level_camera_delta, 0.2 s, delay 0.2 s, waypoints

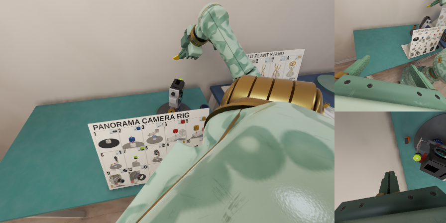R 67 294 573, -34 79 51, 6 56 -82, 3. L -540 210 -72, 23 65 72, 94 2 -33, 110. Base. Head -54 50. Camera 621, 0 77 64, 100 0 0

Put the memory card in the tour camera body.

R489507467522423455498 L499500500500500500500 B500500500
